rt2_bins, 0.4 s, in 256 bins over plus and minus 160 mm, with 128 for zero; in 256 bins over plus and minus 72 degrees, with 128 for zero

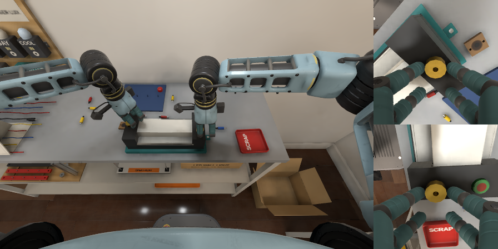R 418 -65 913, 0 -11 -99, 100 -4 0, 26, tips 18 -21 131, 19 22 131, -19 21 131, -19 -21 131. L 461 196 913, 8 -7 -99, 65 76 0, 26, tips 19 21 131, 19 -21 131, -19 -21 131, -19 21 131. Base. Head 0 55. Camera 126 1 1359, 57 0 -82, 0 -100 0

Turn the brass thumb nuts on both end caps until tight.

0 120 132 128 128 128 59 241 128 134 126 128 120 125 128 120 125 128 136 125 119 124 129 128 127 59 244 128 118 123 128 145 120 128 144 120 128 112 120 128 128 128 128 128
